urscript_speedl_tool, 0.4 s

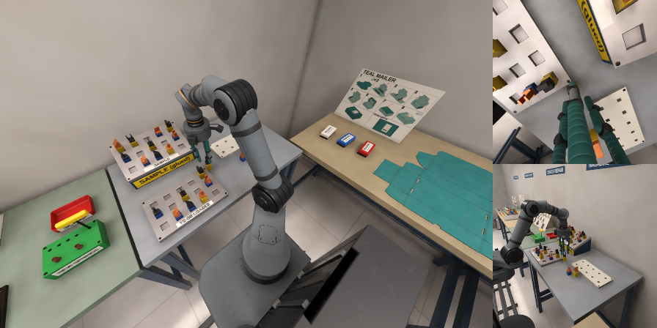R -195 570 536, -1 100 0, -79 -1 61, 41. Base. Camera 652, 0 75 66, 100 0 0

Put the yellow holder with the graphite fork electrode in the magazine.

speedl(in_tool([-0.001, -0.002, 0.093, -0.01, 0.01, 0.00]), a=5)
rq_move(206)
set_base([0.000, 0.000, 0.000])
